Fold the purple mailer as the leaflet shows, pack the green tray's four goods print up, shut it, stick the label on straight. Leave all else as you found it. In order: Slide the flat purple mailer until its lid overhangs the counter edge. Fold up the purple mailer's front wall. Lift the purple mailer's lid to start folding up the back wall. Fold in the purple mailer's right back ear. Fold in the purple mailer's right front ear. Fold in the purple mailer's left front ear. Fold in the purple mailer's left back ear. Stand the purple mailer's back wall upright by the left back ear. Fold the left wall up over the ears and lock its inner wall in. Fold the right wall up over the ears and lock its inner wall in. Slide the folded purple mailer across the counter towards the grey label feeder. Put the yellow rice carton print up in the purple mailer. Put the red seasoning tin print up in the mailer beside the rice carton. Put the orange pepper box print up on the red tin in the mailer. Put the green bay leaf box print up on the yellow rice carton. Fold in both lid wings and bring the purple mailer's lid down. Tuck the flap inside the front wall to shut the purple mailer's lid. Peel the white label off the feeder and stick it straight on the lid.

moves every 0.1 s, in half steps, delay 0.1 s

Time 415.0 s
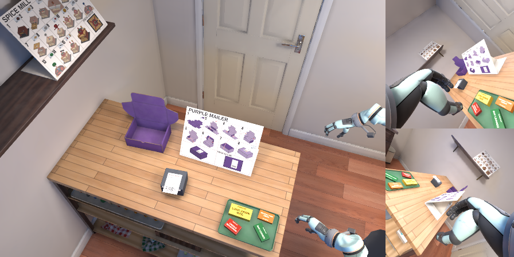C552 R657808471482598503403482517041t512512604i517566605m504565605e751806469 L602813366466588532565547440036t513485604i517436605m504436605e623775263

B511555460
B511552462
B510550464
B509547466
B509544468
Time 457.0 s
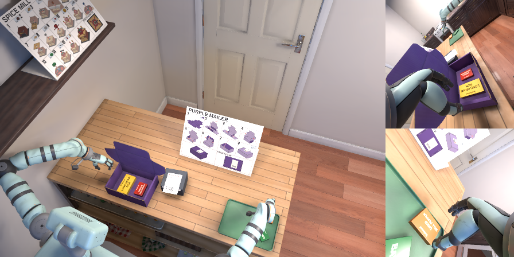C552 R585874407519598492537500593066t513500605i517578606m503579605e522830332 L382846454500600500400500492040t512487604i518435605m504434605e296789418

hold
hold
hold
R494498501
R494498501
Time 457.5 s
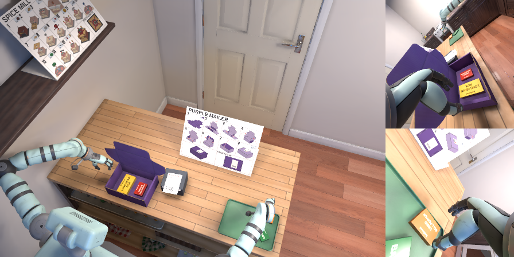C552 R584874407519598493537500593066t513500605i517578606m503579605e522831332 L382846454500600500400500492040t512487604i518435605m504434605e296789418

hold
hold
R496496497505520502500t500497500i500503500m500502500
R496498497512542505500t500492499i500508499m500508499
R498498496514550506500t500491499i500509499m500510500
R498498496514550506500
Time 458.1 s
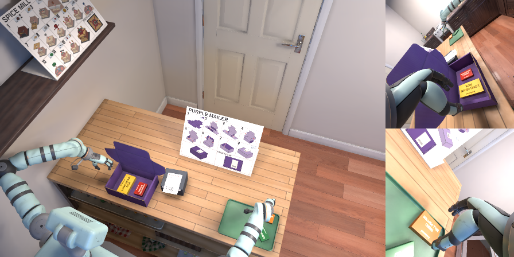C552 R584874407516598494552497586072t513497605i518582606m503581605e522831330 L382846454500600500400500492040t512487604i518435605m504434605e296790418

R496498497513550505500
R496496497513552505500
R496498497514552506500
R496498497514550506500
R496498497514550506500
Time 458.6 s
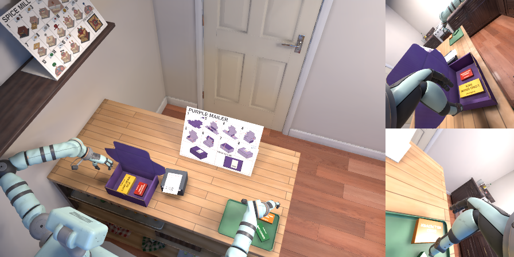C552 R583874407509600501586492550081t513490604i518588605m503589606e522832330 L382846454500600500400500492040t512487604i518435605m504434605e296789418

R496498497513550505500
R496498496513550505500
R496498496514550506500
R496496497514550506500
R496496497513550505500
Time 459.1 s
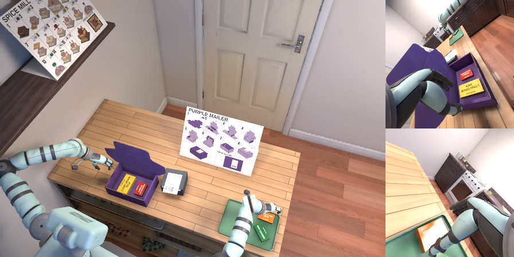C552 R583875407506599511600494503081t513490604i518588605m503589606e520833335 L382846454500600500400500492040t512487604i518435605m504434605e296789418

R496498497513550505500
R496498497513548505500
R496498496508530503500
hold
hold
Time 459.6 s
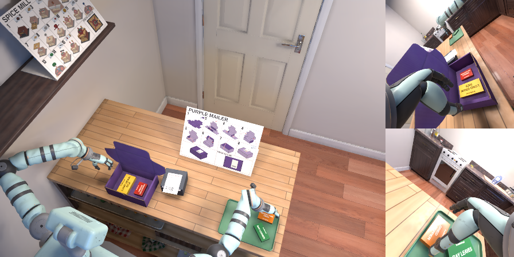C552 R582875407508598519592500462081t513491604i518588605m503589606e517834343 L382846454500600500400500492040t512487604i518435605m504434605e296789418

hold
hold
hold
R500496496
hold
hold
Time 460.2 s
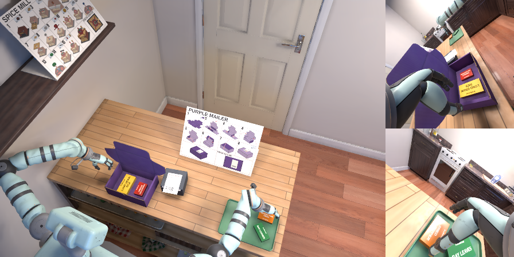C552 R582875406508598519592500462081t513491604i518588605m503589606e517834342 L382846454500600500400500492040t512487604i518435605m504434605e296790418

hold
R499518498500502500500
R501538497
R499538498500502500500
R498532496
R498530496
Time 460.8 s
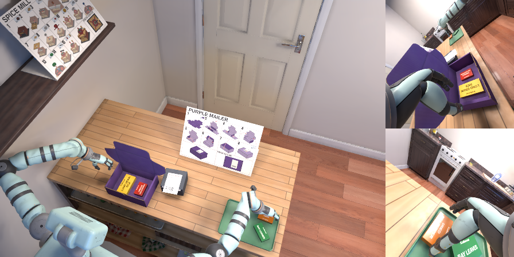C552 R583881407508598519592500460081t513491604i518588605m503589606e516836344 L382846454500600500400500492040t512487604i518435605m504434605e296790418

R496528497
R496516497
hold
hold
R498496496
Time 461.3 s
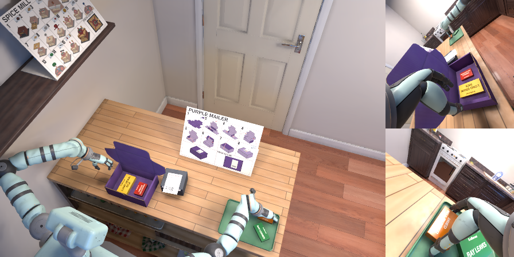C552 R583888406508598519592500460081t513491604i518588605m503589606e515838345 L382846454500600500400500492040t512487604i518435605m504434605e296789418

Rt500506501i500497501m500498500
Rt500508501i500492501m500492500
Ri500489501m500489500
Rt500505500m500490500
Rt500503501i500502500m500502500
Rt500509502i500501501
Rt500514502i500498501m500502500
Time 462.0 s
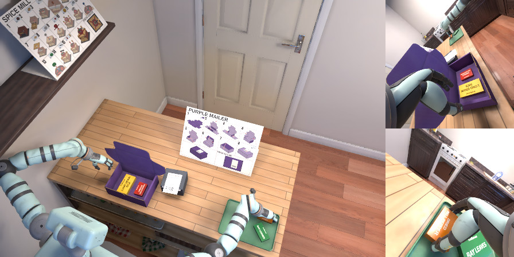C552 R583888406508598519592500460072t513495604i518581606m503580606e515838345 L382846454500600500400500492040t512487604i518435605m504434605e296790418

Rt500511501i500493501m500498500
Rt501508501m500496500
Ri500492501m500495500
hold
Rt500509501m500497500
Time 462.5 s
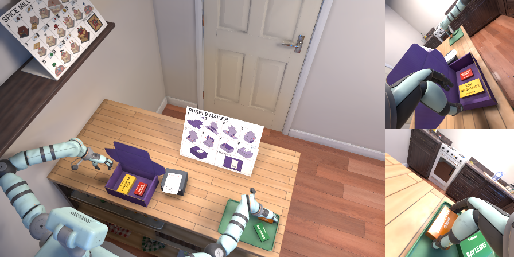C552 R583888406508598519592500460071t513499605i518582606m503583605e515838345 L382846454500600500400500492040t512487604i518435605m504434605e296790418

R499492498
R499470498e506482499
R494444496e513474489
R481422498500496500500
R463416498500490500500
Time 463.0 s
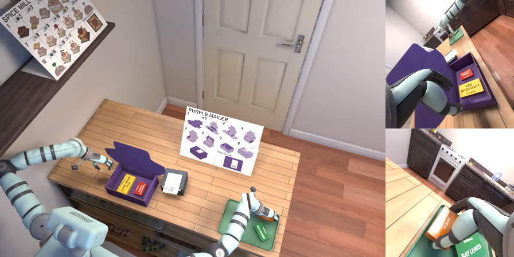C552 R583882406508598519592500460071t513499605i518582606m503582605e517835343 L382846454500600500400500492040t512487604i518435605m504434605e296790418

R428440500500482500500
R395468500500472500500
R382480500498468501500
R378484502499468503500
R378486502499468503500e506502472
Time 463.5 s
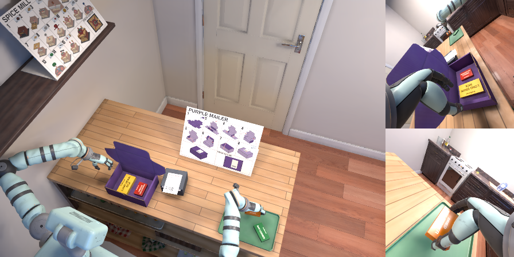C552 R564869407506598520597499476071t513499605i518582606m503582605e521836329 L382846454500600500400500492040t512487604i518435605m504434605e296789418

R379486504499468503500e505498482
R379484504499468503500
R379484504499466503500
R379486504499466503500
R379486508499468503500
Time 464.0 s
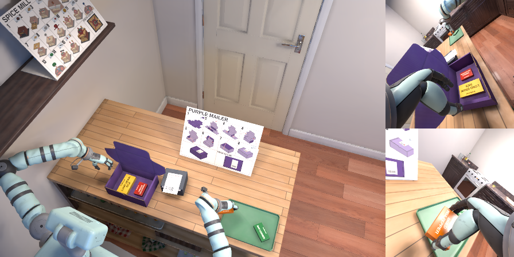C552 R531865408500598521600499507071t513499605i518582606m503582605e522836325 L382846454500600500400500492040t512487604i518435605m504434605e297790418

R382488514499468503500
R385490519499466503500
R384492524499466503500
R385492530501468502500e472516565
R390494534501468502500e465520569
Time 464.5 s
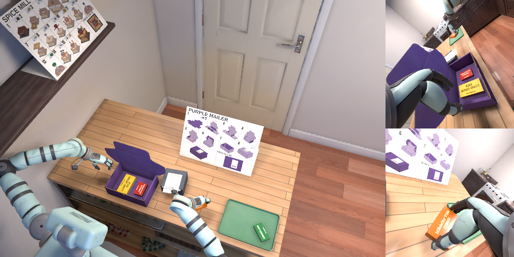C552 R495862412493598519592499540071t513499605i518582606m503582605e520837335 L382846454500600500400500492040t512487604i518435605m504434605e297790418

R392494538499466503500e460518569
R396496542499466503500e454520570
R400498545501468502500
R400500547503470501500
R400498547501468502500
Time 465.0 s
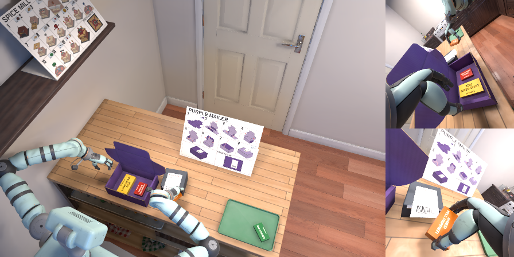C552 R466862424487598515575500566071t513499605i518582606m503582605e508841354 L382846454500600500400500492040t512487604i518435605m504434605e297790418

R400498547501468502500
R400500547501468502500
R400500547501468502500
R403500548503468501500
R414512542503472501500
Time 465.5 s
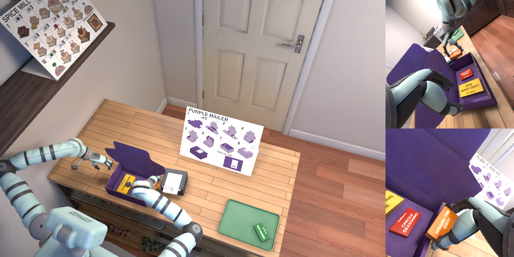C552 R437863438483598510551501586071t513499605i518582606m503582605e490843371 L382846454500600500400500492040t512487604i518435605m504434605e297789418

R427526534503476501500
R458546519503486501500
R487562504
R502562499t501509501i499494501m501498500
R504556498501500502500
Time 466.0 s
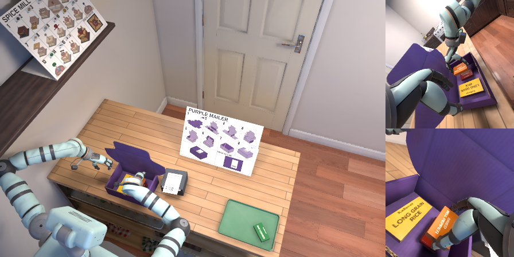C552 R421873446482598507536500593071t513499605i518582606m503582605e479847375 L382846454500600500400500492040t512487604i518435605m504434605e297789418

R503542496
R501524497
R501510497
hold
hold
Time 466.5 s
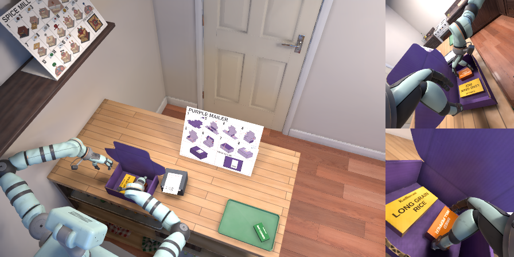C552 R421883446481598507536500593071t513499605i517582606m504582605e478853372 L382846454500600500400500492040t512487604i518435605m504434605e297789418

hold
hold
hold
R503496496
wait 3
Rt500505500i500496500m500498500
Rt500501500i500499500m500499500
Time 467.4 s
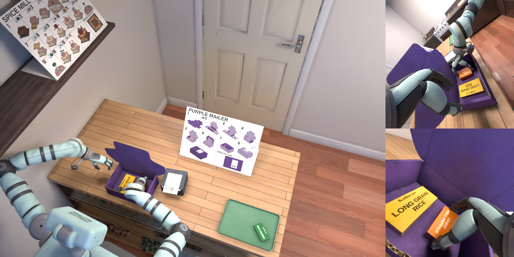C552 R422883446481598507536500593071t513499605i517582606m504582605e479853372 L382846454500600500400500492040t512487604i518435605m504434605e297789418

Rt500499500i500501500m500501500
Rt500499500i500502500m500502500
Rt500498500i500502500m500503500
Rt500498500i500503500m500503500
Rt500498500m500503500
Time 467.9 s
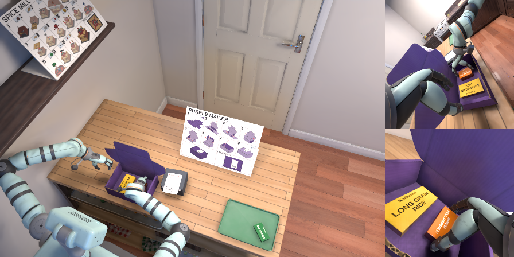C552 R422883446481598507536500593076t513496605i518585605m504585605e479853372 L382846454500600500400500492040t512487604i518435605m504434605e297789418

Rt500497500
hold
Rt500498499i500501500m500501500
hold
Rt500499500
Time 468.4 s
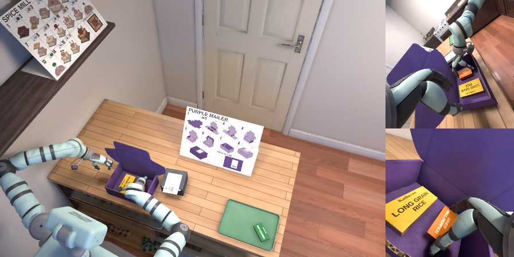C552 R422883446481598507536500593081t513492604i518587605m504587605e479853372 L382846454500600500400500492040t512487604i518435605m504434605e297789418

R501486497
R501464497
R501442497
R501424497
R522426489500502500500
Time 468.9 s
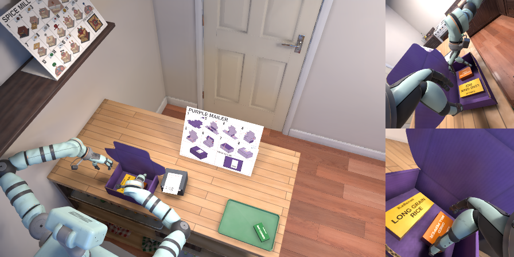C552 R422874446481598508536500593081t513491604i518587605m504588605e479850374 L382846454500600500400500492040t512487604i518435605m504434605e297789418

R556444474499508498500
R583464461498514496500
R600482453496516497500
R608492451496518497500
R609496450497518495500
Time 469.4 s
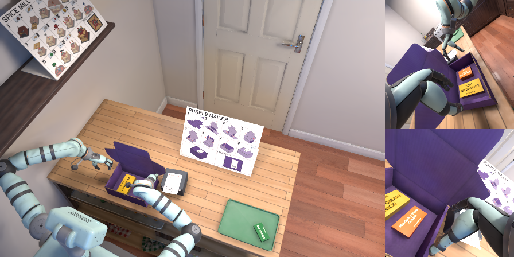C552 R441864437483598508545500589081t513491604i518587605m504588605e491845369 L382846454500600500400500492040t512487604i518435605m504434605e297789418

R609496450497518495500
R608498451496518496500
R608498451496518496500
R609498450496518496500
R608498451496518496500
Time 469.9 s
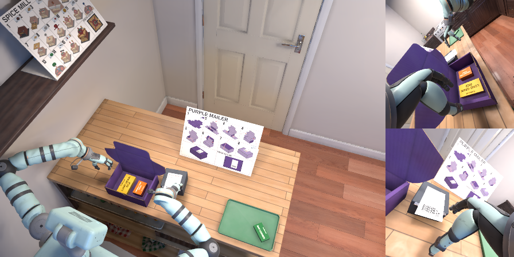C552 R469863426488599509559500581081t513491604i518587605m504588605e509843351 L382846454500600500400500492040t512487604i518435605m504434605e296790418

R607500454496518496500
R608502456496518497500
R608502456498518496500e525494428
R606504457497518495500
R604506458496518496500
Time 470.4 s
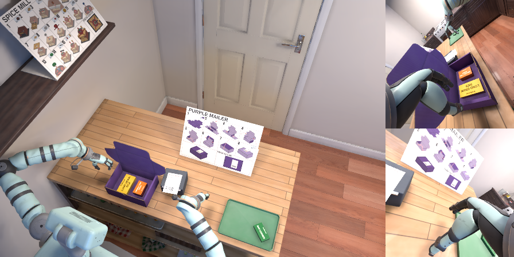C552 R502864412493599507573500569081t513491604i518587605m504588605e520840330 L382846454500600500400500492040t512487604i518435605m504434605e296789418

R605508459496516497500
R606510461496516497500
R604512462496518496500
R602512463496518496500
R602512463498516496500
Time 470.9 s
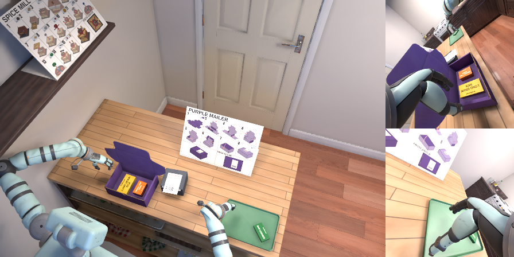C552 R529867403496600505582501557081t513491604i518587605m504588605e524836314 L382846454500600500400500492040t512487604i518435605m504434605e297789418

R602512463498516496500
R604510462496518497500
R602512463496518497500
R602512463496516496500
R603512465496516496500
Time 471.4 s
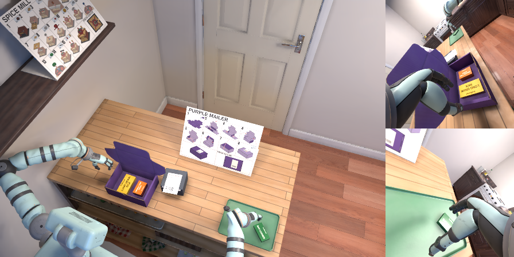C552 R561872391498600501591501542081t513491604i518587605m504588605e524834308 L382846454500600500400500492040t512487604i518435605m504434605e297789418

R578508473498514496500
R534502488
R505498497
hold
hold
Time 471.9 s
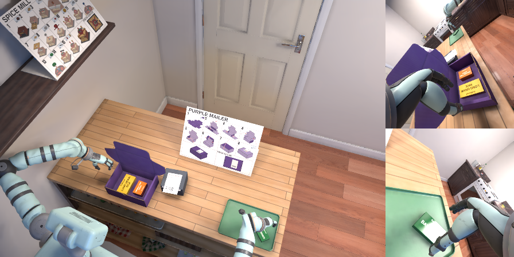C552 R575874387500600500594500535081t513491604i518587605m504588605e524834309 L382846454500600500400500492040t512487604i518435605m504434605e297789418

hold
hold
R496496500
R494496501
hold
hold
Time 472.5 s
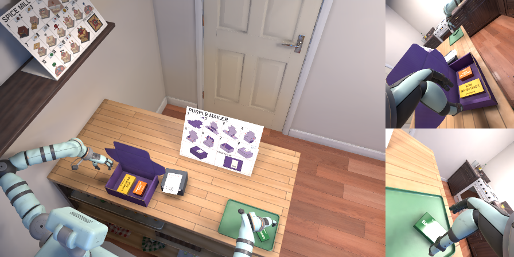C552 R575874387500600500594500535081t513491604i518587605m504588605e524834309 L382846454500600500400500492040t512487604i518435605m504434605e297789418

hold
R498522501500502500500t500505501i500495500m500495500
R497544504t500510501i500491500m500490500
R496544502500502500500t500504501i500499500m500499500
R497540499t500499500i500504499m500499500
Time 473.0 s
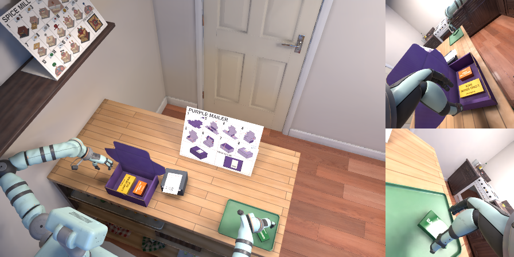C552 R574880388500600500594500534071t513496605i517579607m504581605e523837310 L382846454500600500400500492040t512487604i518435605m504434605e297789418

R499536498t500501500i500501499m500496500
R497530499m500496500
R498516496m500496500
Rt500502500i500497500
Rt500503500i500497500
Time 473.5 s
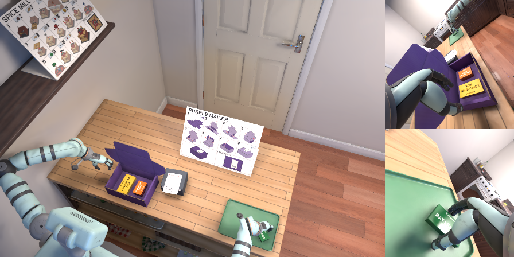C552 R574888388500600500594500533068t513499605i517580605m504578605e522841311 L382846454500600500400500492040t512487604i518435605m504434605e297789418

Rt500501500i500499500
Rt500505501i500497501m500498500
Rt500501500i500499500m500499500
Rt500501500i500498500
Rt499500499i500498499m500496500
Rt499506499i500493500m500490500
Rt500508500i500489500m500488500
Rt500510500i500489500m500488500
Rt500510500i500494500m500495500
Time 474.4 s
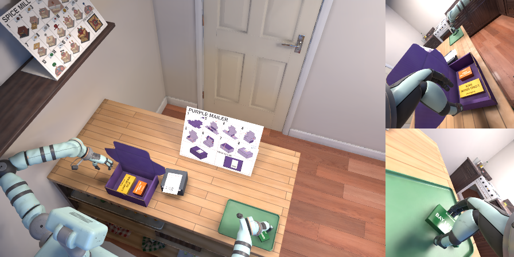C552 R574888388500600500594500533050t513506605i517570606m504569606e522841311 L382846454500600500400500492040t512487604i518435605m504434605e297789418

Rt500504500i500495500
Rt500501499i500498499
Rt500505499i500495499m500496499
Rt501509499i500494499
hold
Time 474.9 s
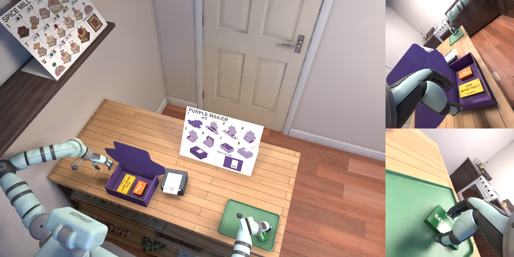C552 R574888388500600500594500533042t513509604i517564605m504564606e522841311 L382846454500600500400500492040t512487604i518435605m504434605e297789418

Rt501512499i500492499m500494499
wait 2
Rt500512499
hold
R497482499
R497456499
R492430502500498500500
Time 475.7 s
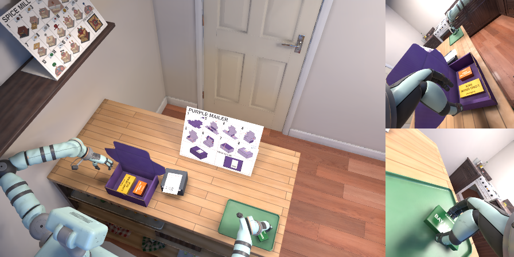C552 R574886388500600500594500533040t513510605i518562605m504563606e522841311 L382846454500600500400500492040t512487604i518435605m504434605e297789418

R480412505500492500500
R453424514500482500500
R415454526500466500500
R391476536500456500500
R384484537501454502500
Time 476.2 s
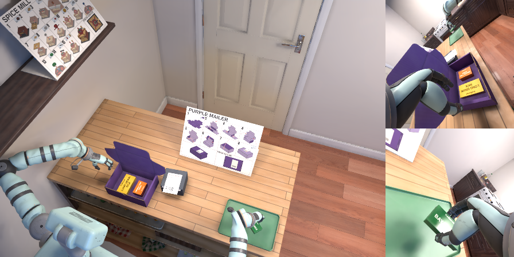C552 R560869393501600500586499551040t513510605i518562605m504563606e524834308 L382846454500600500400500492040t512487604i518435605m504434605e297789418

R383486538499454503500
R383486538499454503500
R383486538501452502500
R383484538501452502500
R384484540501454502500
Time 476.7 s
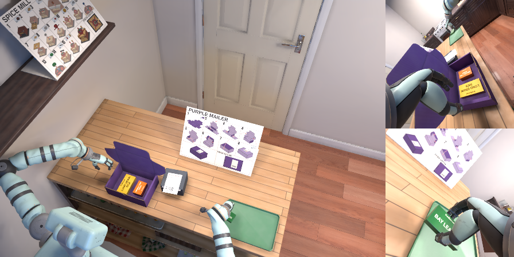C552 R528866403501600500556499583040t513510605i518562605m504563606e524835310 L382846454500600500400500492040t512487604i518435605m504434605e297789418

R384486540501454502500e492522551
R385488539499452503500e489524559
R385488539499452503500e485520565
R385488539501454502500e481518570
R386490541501456502500e477516571
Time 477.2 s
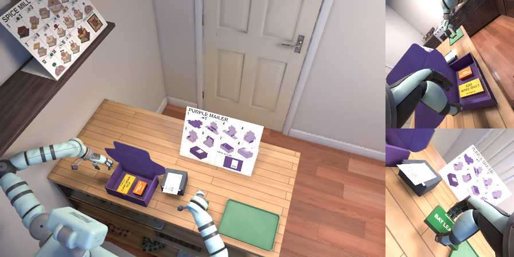C552 R497863415500600500515500599040t513510605i518562605m504563606e522839324 L382846454500600500400500492040t512487604i518435605m504434605e297790418

R388492540501456502500e471516577
R391494541501454502500e465516578
R393496541500456500500e458516578
R395496541500456500500
R395498541501456502500
